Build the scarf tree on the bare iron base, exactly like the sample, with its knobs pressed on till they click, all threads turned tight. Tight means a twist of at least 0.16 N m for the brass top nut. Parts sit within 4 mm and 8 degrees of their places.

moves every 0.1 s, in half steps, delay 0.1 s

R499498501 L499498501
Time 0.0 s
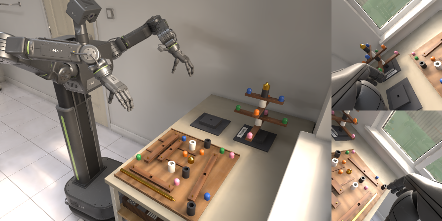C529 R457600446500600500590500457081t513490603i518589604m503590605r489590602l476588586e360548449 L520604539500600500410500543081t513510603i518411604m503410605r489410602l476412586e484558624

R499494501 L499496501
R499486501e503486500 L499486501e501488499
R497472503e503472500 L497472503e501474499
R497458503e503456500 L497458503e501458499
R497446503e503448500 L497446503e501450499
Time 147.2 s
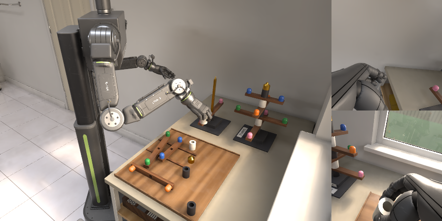C529 R544632478529589535577500437022t513519604i520551605m505555606r492534548l482534543e448616446 L504634606565551443442485420081t513510603i518411604m503410605r489410602l476412586e387611606

R546444578501452499500e587468490
R546444581501452499500e594452480
R543444583500452500500e598440476
R543444586501452501500e601432482
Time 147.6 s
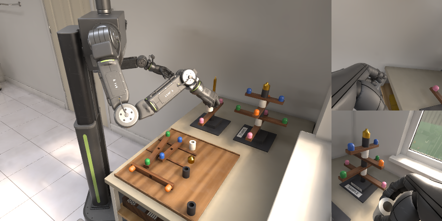C529 R553621494516589542594499465022t513519604i520551605m506555606r491535547l482535543e467609443 L505634606565551443442485420081t513510603i518411604m503410605r489410602l476412586e387611606

R541444590501452501500e598438501
R541442599503452500500e597438516
R541440607501452499500e594446538
R539438614501454499500e595444551
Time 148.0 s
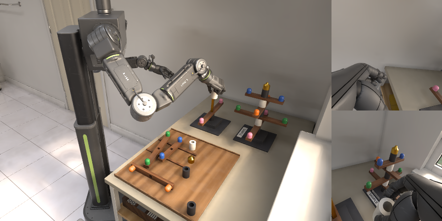C529 R559613507505589545599500489022t513519604i520551605m506555606r491535547l482535543e480601444 L505634606565551443442485420081t513510603i518411604m503410605r489410602l476412586e387611606

R536438617501458499500e589444562
R528446606501470499500e573454563
R522456587e553468560
R511472555503494500500
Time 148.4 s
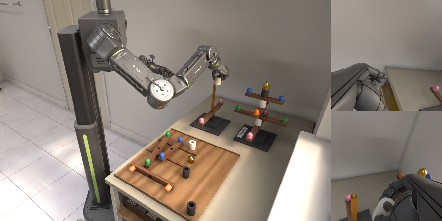C529 R566603528493589544599500515022t513519604i520551605m506555606r491535547l482535543e497590455 L505634606565551443442484420081t513510603i518411604m503410605r489410602l476412586e387611606

Rt501517496m499488495r500501499
hold
hold
hold
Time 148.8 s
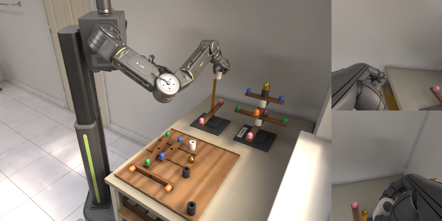C529 R567600533492589545599500516022t513519604i520551605m506555606r491536547l482535543e499590458 L505634606565551443442484420081t513510603i518411604m503410605r489410602l476412586e387611606

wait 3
R497498500
hold
hold
R494500520492500497500e513486507
R490502539483500494500i499496499m499488494e522474518
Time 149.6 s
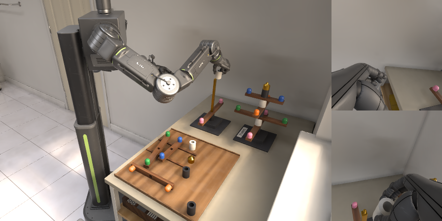C529 R567600533493589545599500516022t513518604i520551605m506555606r491536547l482535543e499590458 L505634606565551443442484420081t513510603i518411604m503410605r489410602l476412586e387611606

R489502555479498492500e530464526
R489504555479500492500e530464529
R490508539486500494500e521476522
R494514520
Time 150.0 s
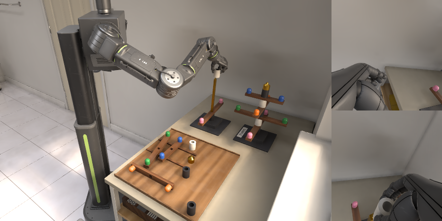C529 R566601540496593536599498517022t513518604i520551605m505554605r491536547l482535543e503585462 L505634606565551443442484420081t513510603i518411604m503410605r489410602l476412586e387611606

R497516506
R497518500
R497516497
R499518499
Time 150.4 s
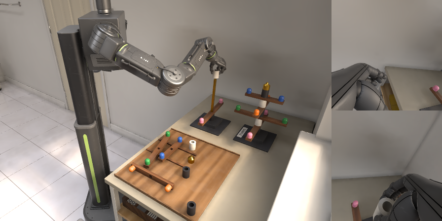C529 R565605543497594533599497516022t513518604i520551605m505554605r491536547l482535543e503585463 L505634606565551443442484420081t513510603i518411604m503410605r489410602l476412586e387611606

R499530499
R497550500
R497576500
R499596499
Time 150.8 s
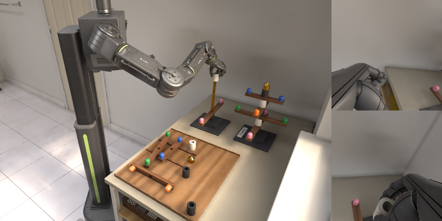C529 R565611543497594533599497516022t513518604i520551605m505554605r491536547l482535543e502588463 L505634606565551443442484420081t513510603i518411604m503410605r489410602l476412586e387611606

R499608499
R499612499500500500500
R497614500
R499614499t499517496
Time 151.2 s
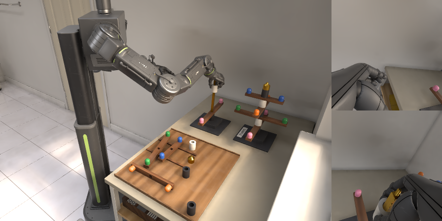C529 R566629543497594533599498517022t513518604i520551605m505554605r491536547l482535543e497595465 L505634606565551443442484420081t513510603i518411604m503410605r489410602l476412586e387611606

R499612499
R497608497
R496590498
R496568498
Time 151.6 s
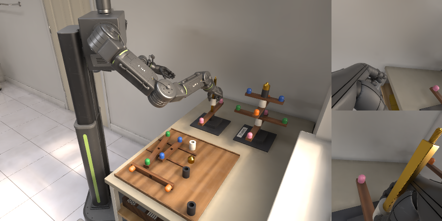C529 R566648543496594533599498517022t513518604i520551605m505554605r491536547l482535543e493601469 L505634606565551443442484420081t513510603i518411604m503410605r489410602l476412586e387611606

R499538499
R499518499
hold
hold
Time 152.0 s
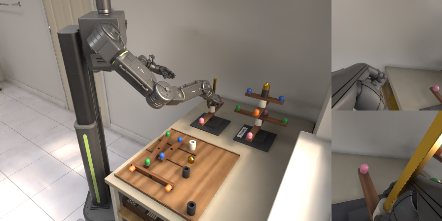C529 R566655543497594533599498517022t513518604i520551605m505554605r491536547l482535543e492603470 L505634606565551443442484420081t513510603i518411604m503410605r489410602l476412586e387611606

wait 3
R499498499500498500500t499509499i500498500m500494498
Rt500501500i500499500m500499500
Rt500499500i500501500m500501500
Rt500499500i500502500m500502500
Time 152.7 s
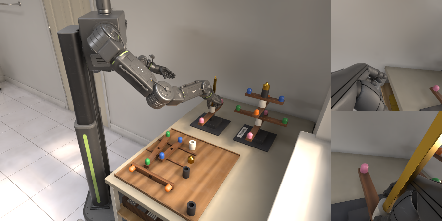C529 R566655543496594533598498517024t513517605i520551605m505555605r491536547l482535543e492603470 L505634606565551443442484420081t513510603i518411604m503410605r489410602l476412586e387611606

Rt500498500i500503500m500502500
R499496496t500498500i500503500m500503500
R499482479t500493500i500512500m500509500r500499503l500499503
R498468455500502500500t500495500i500512500m500509500
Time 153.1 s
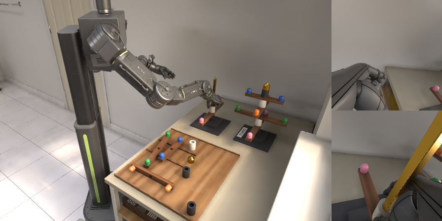C529 R566655543496594533598498517028t513515605i520554605m505557605r491536547l482535543e492603470 L505634606565551443442484420081t513510603i518411604m503410605r489410602l476412586e387611606

R487456425500504500500t500498500r500498506l501498505
R470452402499508501500r500500504l500499503
R452456388497512500500r500500502l500500503e459486390
R440466384497516500500i500501500r500500502l500500501e447486388
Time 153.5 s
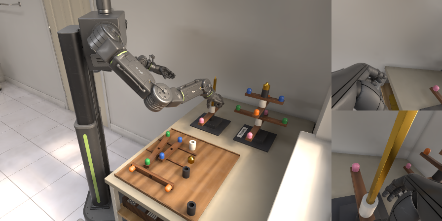C529 R563648530498595533599498514042t513511605i520566605m505566605r492534552l482533547e488601455 L505634606565551443442484420081t513510603i518411604m503410605r489410602l476412586e387611606

R428480386499520501500l500500501e435486393
R420494392499522501500l500500501
R410508398497524503500r500500502
R407520404496526501500
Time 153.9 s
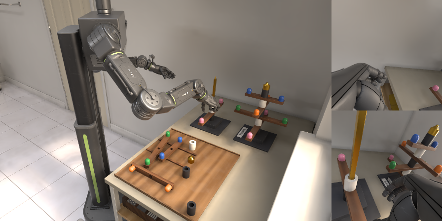C529 R553645513501595532600498504042t513512605i520567605m505566605r492534554l482533549e480599441 L505634606565551443442484420081t513510603i518411604m503410605r489410602l476412586e387611606

R401530409497526503500l501500501
R396536416497526503500
R393540422497528503500
R390540428496528501500l500499500e419474450
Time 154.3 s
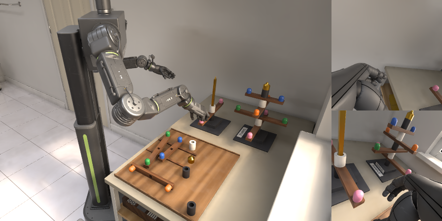C529 R537649497505595530599498489042t513512605i520567605m505566605r492534555l482533550e464597429 L505634606565551443442484420081t513510603i518411604m503410605r489410602l476412586e387611606

R387540433496526501500
R383538437497526503500
R380536443497524503500
R380534446497522503500
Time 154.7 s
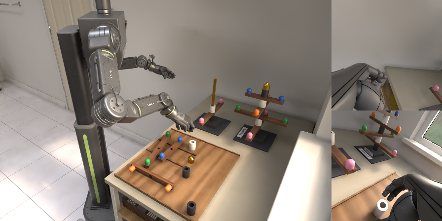C529 R516657484509596526596499472042t513512605i520567605m505566605r492534555l482533550e447591419 L504634606565551443442485420081t513510603i518411604m503410605r489410602l476412586e387611606

R378534450497520503500
R381532456497518503500
R398536465
R421536475e475482491
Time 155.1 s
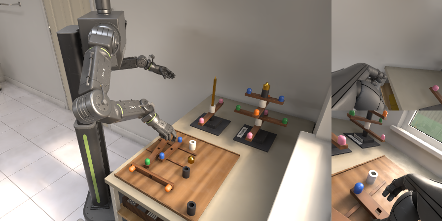C529 R496662475511597524592500461042t513512605i520567605m505566605r492534555l482533550e437585415 L504634606565551443442485420081t513510603i518411604m503410605r489410602l476412586e387611606

R454528486
hold
hold
hold
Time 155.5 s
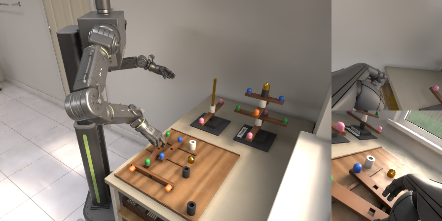C529 R488667473511597523592500460042t513512605i520567605m505566605r492534555l482533550e436584414 L504634606565551443442485420081t513510603i518411604m503410605r489410602l476412586e387611606

hold
hold
hold
R501500501
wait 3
R500516503t500501500
R500534503500498500500t500506499i500498500m500497499
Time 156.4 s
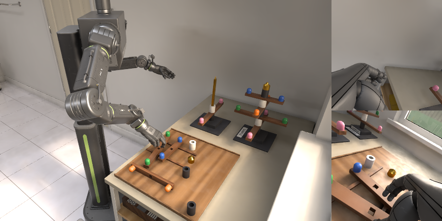C529 R489667473510597523592500460042t513512605i520567605m505566605r492534555l482533550e436584414 L504634606565551443442485420081t513510603i518411604m503410605r489410602l476412586e387611606

R499542501t500502500m500499500
R499540501t500506499i500497500m500497499
R497530503t499499500i500499500m500501500
R497522503
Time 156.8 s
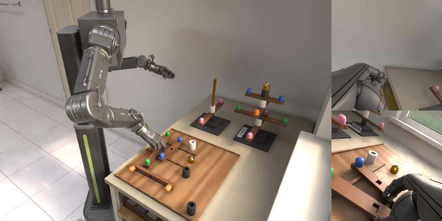C529 R489673473510597523592500461037t513515604i520565605m505565605r492534555l482533550e435588416 L504634606565551443442485420081t513510603i518411604m503410605r489410602l476412586e387611606

R494516503i500501500
R494514503t500498500
R494510503
R496508501501500501500m500499501
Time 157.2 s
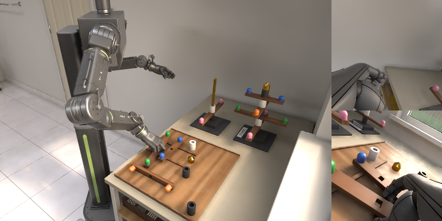C529 R488676473511597523592499461039t512514604i520565605m505567605r492534555l482533550e433590418 L504634606565551443442485420081t513510603i518411604m503410605r489410602l476412586e387611606

hold
Rm499497501
hold
Rm499496500
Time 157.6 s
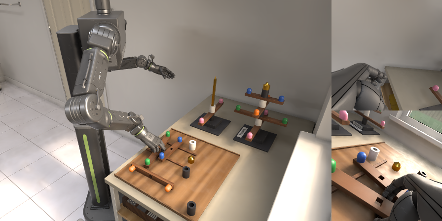C529 R488676473511597523592499460040t512514604i520565605m506567605r492534555l482533550e433590418 L504634606565551443442485420081t513510603i518411604m503410605r489410602l476412586e387611606

R499508501t500505500i500495500m499494500
Rm499495500
Rm500495500
Rt500504500i500502500m500496500
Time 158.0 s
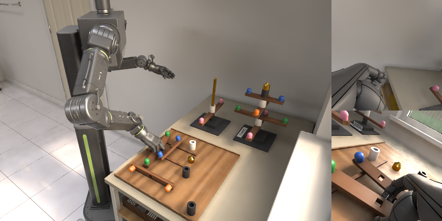C529 R488676474511597523592499461031t513518604i520561605m506562605r492534555l482533550e433591418 L504634606565551443442485420081t513510603i518411604m503410605r489410602l476412586e387611606

Rt500503500m499496500
Rt500503500m499496500
Rt500504500m500502501
Rt500503500i500498500m500500501
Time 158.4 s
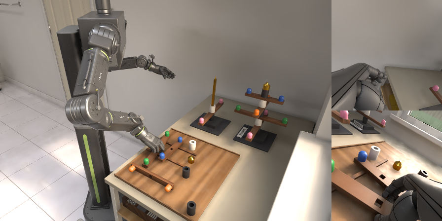C529 R488677473510597524592500461029t513520604i520564605m506559604r492534555l482533550e433591418 L504634606565551443442485420081t513510603i518411604m503410605r489410602l476412586e387611606

Rt501510497i499494499m500497499r500500498l500501499
Rt501516495i499491498m499492498l501500498
R506488503t501517495i499491498m499491497r500500497
R512466510i499492499m499489497l501500498
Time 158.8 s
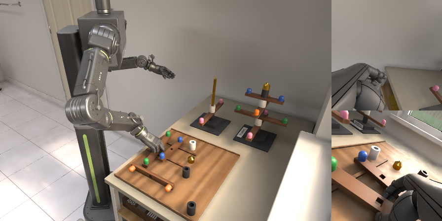C529 R488677474510597524592500461024t513523604i519560605m505559604r492534554l482533548e433591418 L504634606565551443442485420081t513510603i518411604m503410605r489410602l476412586e387611606

R530438524500496500500t501512496i500494499m500491497r500500498l501500498
R548418540500486500500t500510497i500496499m500493498r500500498
R564406553500476500500t500511497i500495499m500493498r500500498l500500498
R572400559500468500500t501514496m500492497r500500498l500500498
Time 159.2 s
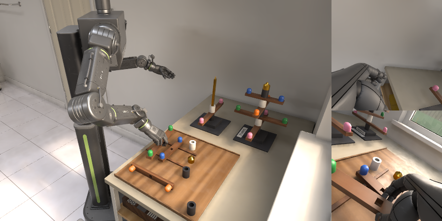C529 R495664479508597524594500466024t513523604i520559605m505558605r492534551l483533546e438588416 L504634606565551443442485420081t513510603i518411604m503410605r489410602l476412586e387611606

R575398562501464499500t501516496i499494499m500491497r500500498
R575398562501460499500t501517495i499493499m499490497r500500498l500501498e565482496
R575400562501456499500i499492498r500501498
R573402560500454500500m499489497
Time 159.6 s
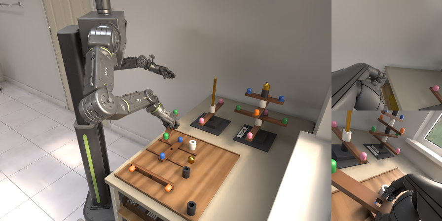C529 R506650488504597525599500485023t513523604i519559605m505558605r492534549l482533544e445586416 L504634606565551443442485420081t513510603i518411604m503410605r489410602l476412586e387611606

R572404559500452500500
R569404559501452499500
R568408557501452499500r500501499l500501499
R566410556501452499500
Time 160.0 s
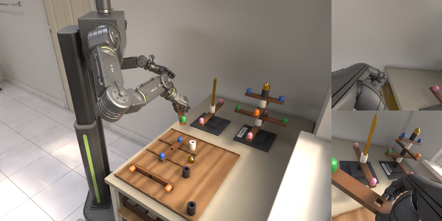C529 R518633498497597525599500513023t513523604i519559605m505558605r492535548l482534543e458585417 L505634606565551443442485420081t513510603i518411604m503410605r489410602l476412586e387611606

R566412556500454500500
R568412557501454501500
R572414561501452501500
R576416563501452499500
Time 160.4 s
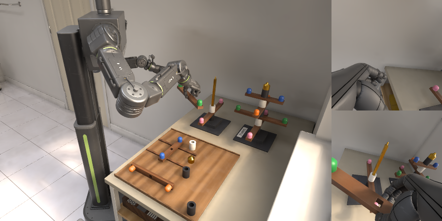C529 R531617509488597523590501543023t513523604i519559605m505558605r492535547l482535542e475584425 L505634606565551443442485420081t513510603i518411604m503410605r489410602l476412586e387611606

R580420567501452499500
R586426573501454499500
R590434578501456499500
R591442582501458499500t500517495i500493499m500490496r499501499e597462603
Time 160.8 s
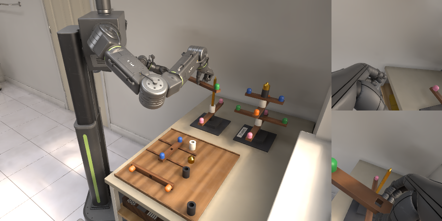C529 R546605520482597519575501566023t513523604i519559605m505558605r492535547l482535542e492582439 L505634606565551443442485420081t513510603i518411604m503410605r489410602l476412586e387611606

R595452583501460499500e592448609
R599464585500464497500e583446620
R593476578500474497500
R579486566500484497500
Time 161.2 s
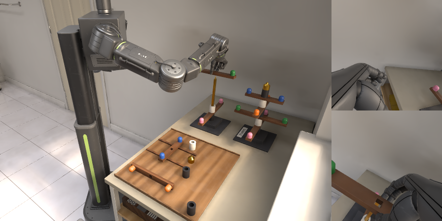C529 R563598535478596515559500581023t512522604i520558605m505558605r491536547l482535542e507573459 L505634606565551443442485420081t513510603i518411604m503410605r489410602l476412586e387611606

R555494547
R529498525
hold
hold
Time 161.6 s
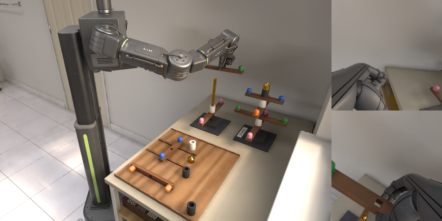C529 R570597541478597515556500583023t512522604i520558605m505558605r491536547l482535542e511570469 L505634606565551443442484420081t513510603i518411604m503410605r489410602l476412586e387611606

hold
hold
hold
hold
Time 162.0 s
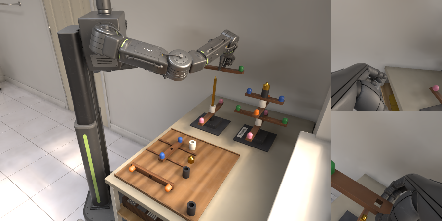C529 R570597541479597515556500583023t512522604i520558605m505558605r491536547l482535542e511570469 L505634606565551443442484420081t513510603i518411604m503410605r489410602l476412586e387611606

hold
R496498496
hold
hold
hold
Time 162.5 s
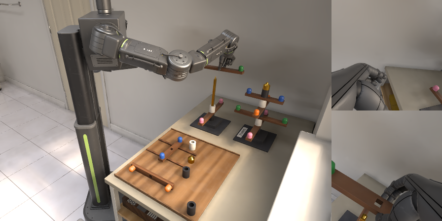C529 R570597540479597515557500583023t512522604i520558605m505558605r491536547l482535542e511570469 L505634606565551443442484420081t513510603i518411604m503410605r489410602l476412586e387611606

hold
R492516500501500501500
R484532498506500503500
R483544497507500504500
R482544495507500504500
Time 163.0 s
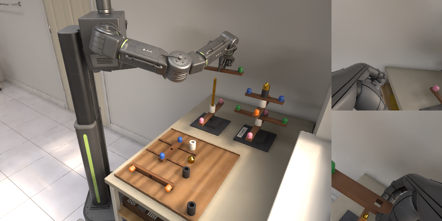C529 R569599541478596516557499582023t512522604i520558605m505558605r491536547l482535542e510572468 L505634606565551443442484420081t513510603i518411604m503410605r489410602l476412586e387611606

R487538495
R492528497503500500500
R496522498
R497518500
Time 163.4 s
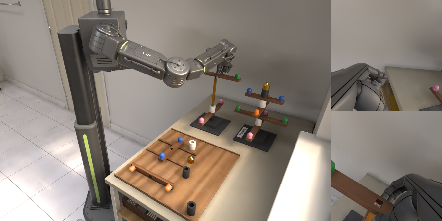C529 R567606540476595519557498582023t512522604i520558605m505558605r491536547l482535542e508577467 L505634606565551443442484420081t513510603i518411604m503410605r489410602l476412586e387611606

R497520500
R497522500
R497516500
R499508499
